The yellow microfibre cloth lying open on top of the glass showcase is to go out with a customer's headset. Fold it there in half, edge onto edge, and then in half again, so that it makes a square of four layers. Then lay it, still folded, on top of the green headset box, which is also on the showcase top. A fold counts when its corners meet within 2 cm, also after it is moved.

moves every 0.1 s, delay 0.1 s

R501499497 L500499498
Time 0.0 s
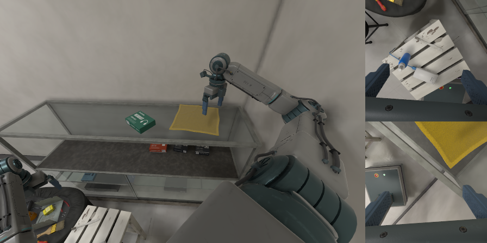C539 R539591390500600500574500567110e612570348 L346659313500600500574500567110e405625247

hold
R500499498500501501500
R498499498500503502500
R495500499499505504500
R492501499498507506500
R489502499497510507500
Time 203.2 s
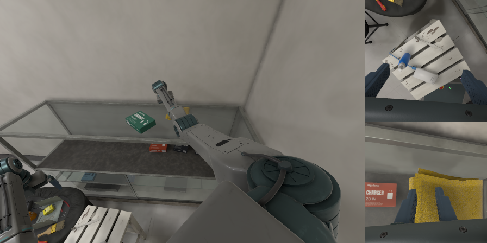C539 R478630465521587545596474505044e508593360 L346659313500600500574500567110e406625247

R493484478488507513500
R494485476486507513500
R496485474485506512500
R499486472484505511500
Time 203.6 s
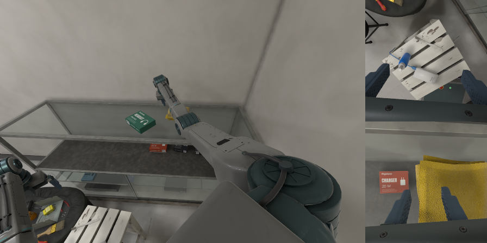C539 R476626459512594533599487501046e509592361 L346659313500600500574500567110e405625247

R500488475486504510500
R501491479489503508500
R501494486493502504500
hold
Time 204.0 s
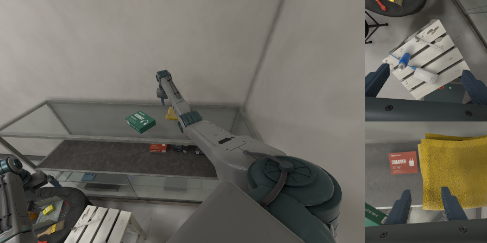C539 R475622451501599516600499497046e512591362 L346659313500600500574500567110e405625247

hold
hold
hold
hold
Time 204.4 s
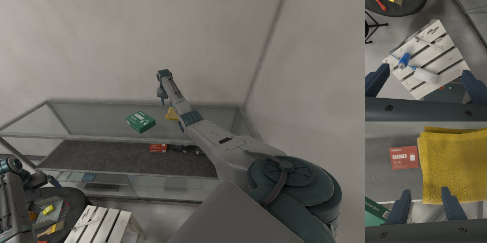C539 R475622450501599514600499496046e512591363 L346659313500600500574500567110e406625247

hold
hold
R500499499
hold
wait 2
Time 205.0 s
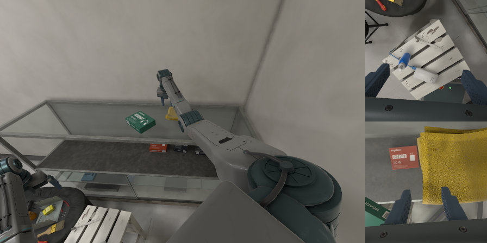C539 R475622450501599514600499496046e512590363 L346659313500600500574500567110e406625247

hold
R500503498501501497500
R499510499501501493500
R498518499502502488500
R497522500502502485500
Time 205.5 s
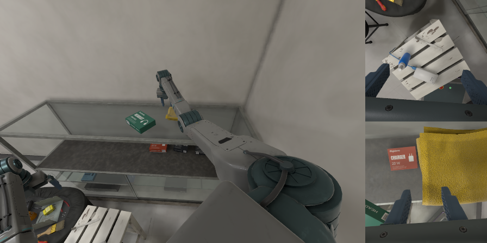C539 R475624451506599514600495496046e509589362 L346659313500600500574500567110e405625247

R495525499504502483500
R496526499506502483500
R496523498508502486500
R499518498508501490500
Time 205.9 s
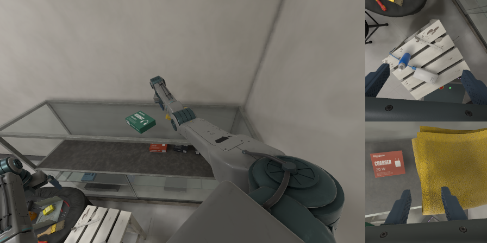C539 R474632451522596518597479493046e504586360 L346659313500600500574500567110e406625247

R500510498
hold
hold
hold
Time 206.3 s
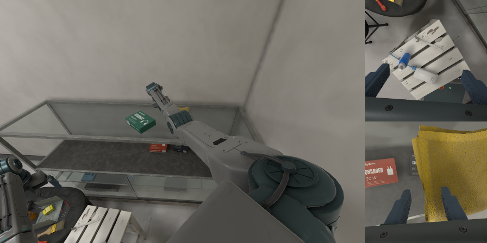C539 R473637451531592524595471490046e501588358 L346659313500600500574500567110e406625247

hold
hold
hold
R501498496500501500500
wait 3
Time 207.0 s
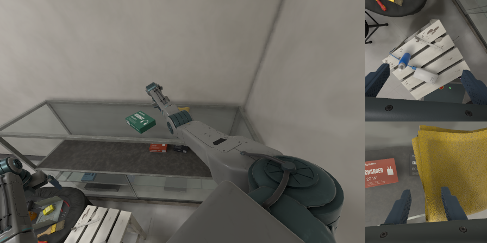C539 R473637451531592523595471490046e501588358 L346659313500600500574500567110e406625247

R508504499501498497504
R514510500502497494500
R518514499502497494500
R517513498
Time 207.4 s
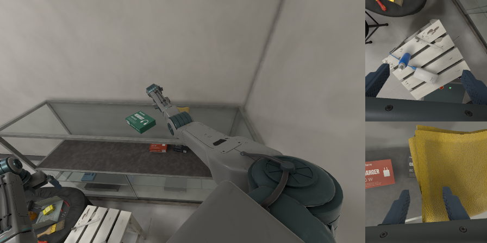C539 R476640452534591525594467491050e501590358 L346659313500600500574500567110e406625247

R515507498501499499500
R512502497
R509496497
R506493497
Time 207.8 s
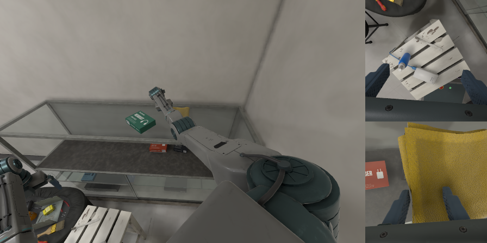C539 R480642451535590526594466492050e505597357 L346659313500600500574500567110e405625247

R504491498500500502500
R504491498500500503500
R503494498500500503500
hold
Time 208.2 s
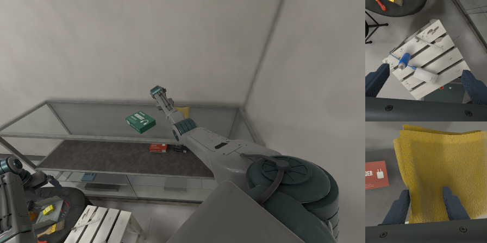C539 R481640452533591526594468492050e506598357 L346659313500600500574500567110e406625247

R501498498
hold
hold
R502497498499501507500
R503497498498501513500
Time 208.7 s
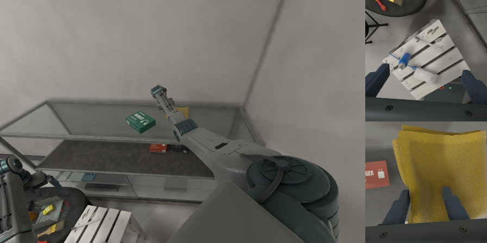C539 R482640452532591526595469492050e508599357 L346659313500600500574500567110e406625247

R505497498497501518500
R504498498497501519500
R503498498497501514500
hold
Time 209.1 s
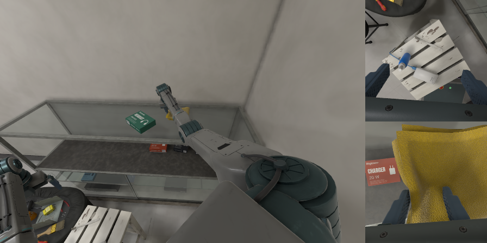C539 R483640451514596523599487491050e515602358 L346659313500600500574500567110e405625247

R500498498500500503500
hold
hold
R501498498500500500500
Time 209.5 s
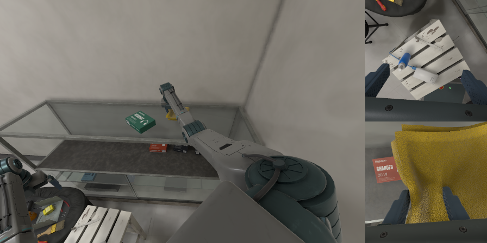C539 R483640451510597522599492491050e517603358 L346659313500600500574500567110e406625247

R501498498500500500474
hold
hold
hold
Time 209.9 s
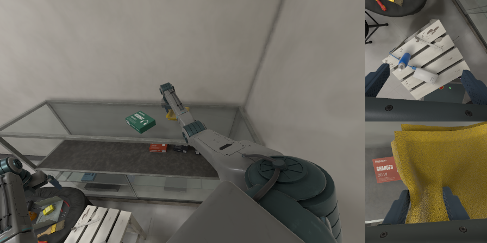C539 R483640451510597522599492491050e517603358 L346659313500600500574500567110e405625247

hold
hold
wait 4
R500498499
hold
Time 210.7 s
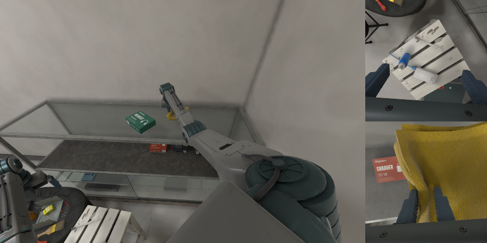C539 R483640451510597522599492491024e517603358 L346659313500600500574500567110e405625247

hold
hold
R500498498500500500476
hold
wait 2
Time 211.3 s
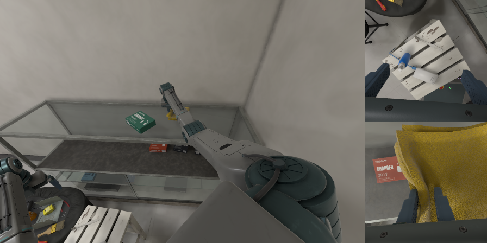C539 R482640452510597522599492491008e516602359 L346659313500600500574500567110e405625247

hold
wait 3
R502490498500500505500
R504482497501500510500
R509471497502500516500
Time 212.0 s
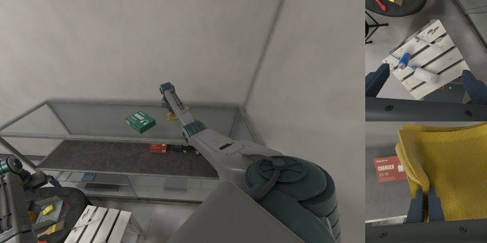C539 R483638451506597522600496491006e519603359 L346659313500600500574500567110e406625247

R512464496503500520500
R517460496504501522500
R520458494505501523500
R526459493505501520500
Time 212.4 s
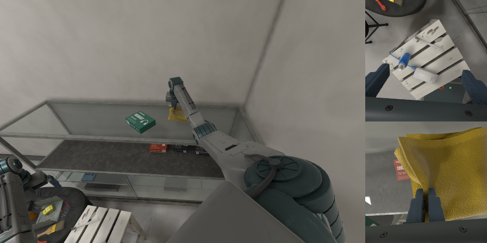C539 R487628451487596526598516491006e529606359 L346659313500600500574500567110e405625247

R530460492506501516500
R536464491505501510500
R540468491505501504500
R546474492504501497500
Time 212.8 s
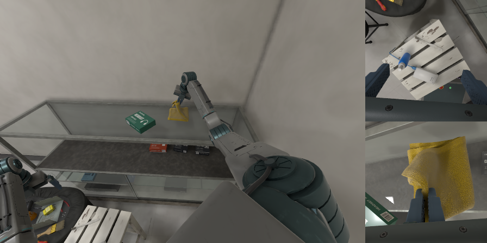C539 R497615449471590532594533491006e548608360 L346659313500600500574500567110e405625247

R548480493504501492500
R544487495502501489500
R535492496501501490500
R521495497500500493500
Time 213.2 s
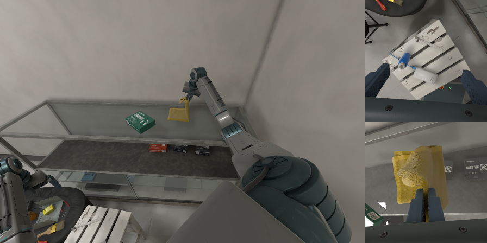C539 R513609447480591536597524492006e563605360 L346659313500600500574500567110e405625247

R510497498
hold
hold
hold
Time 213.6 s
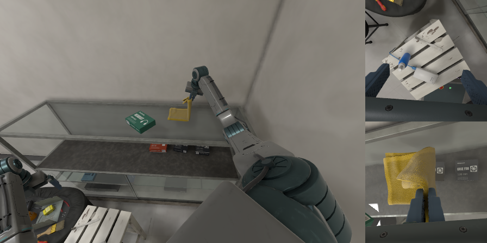C539 R516609447483592536597521492006e564605360 L346659313500600500574500567110e405625247

hold
hold
hold
hold
